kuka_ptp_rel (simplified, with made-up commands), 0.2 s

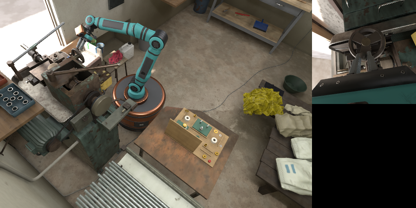R joints 74 -19 118 50 72 -86, 342 -384 1033, 76 0 -65, 0 100 1, 19. Base. Camera 1039 720 2077, -52 -24 -82, -58 80 13

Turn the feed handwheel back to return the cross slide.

PTP_REL {A1 0.83, A2 2.68, A3 1.44, A4 1.15, A5 -1.93, A6 -3.96}
GRIP(15.8)
